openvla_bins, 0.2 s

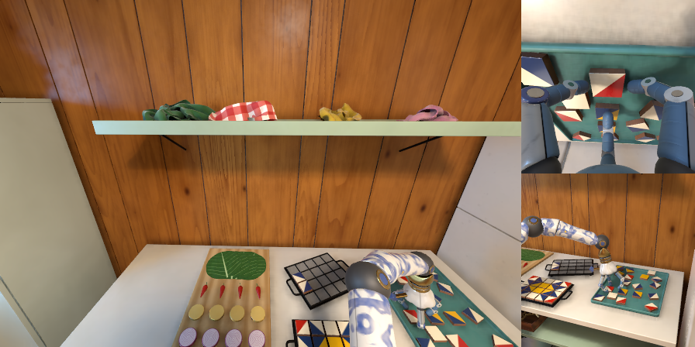R 591 532 702, 24 92 31, 50 -39 77, 60, tips 0 -38 140, 33 20 140, -32 19 139. Base. Camera 767, 0 -94 -35

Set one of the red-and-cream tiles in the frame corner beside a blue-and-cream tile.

127 128 128 128 129 126 89 128 133 122 124 126 123 131 127 123 128 128 128
